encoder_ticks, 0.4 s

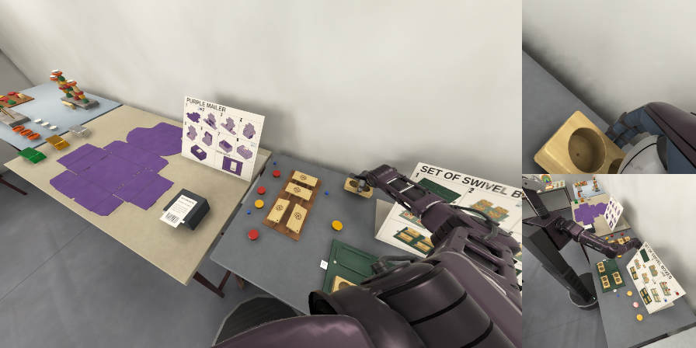R joints 3 67 -17 71 41 -43 53, 412 -584 36, 0 0 -100, 68 -73 0, 47, tips 12 10 105, 20 69 105, 5 69 106, -8 36 47, -18 35 43. Torso joints 707. Base. Camera 124 -30 645, 62 -22 -76, -33 -94 0
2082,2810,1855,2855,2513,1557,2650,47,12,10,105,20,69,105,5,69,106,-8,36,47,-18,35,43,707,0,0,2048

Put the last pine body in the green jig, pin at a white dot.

1864,3003,1935,3083,2545,1551,2850,32,13,31,102,19,60,105,5,58,104,-8,36,47,-18,35,43,708,0,0,2048
